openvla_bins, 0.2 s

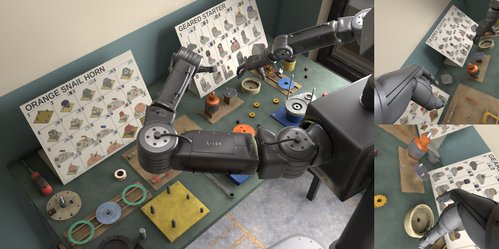R 256 -190 1645, 4 50 86, -99 -11 11, 81, tips 13 -11 103, 20 89 104, 5 90 105, -9 34 55, -18 33 50. L -7 -124 1316, 1 67 75, 23 72 -65, 19, tips 13 -17 104, 13 -62 105, 6 -36 62, -8 -34 55, -18 -33 50. Base. Camera 1164, -1 -67 -74

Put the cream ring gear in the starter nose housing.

128 129 130 128 128 128 255 128 128 128 128 128 128 128 128 128 128 128 128 128 128 128 126 128 127 129 127 126 61 128 128 128 128 128 128 128 128 128 128 128 128 128 128 128 128 128 128
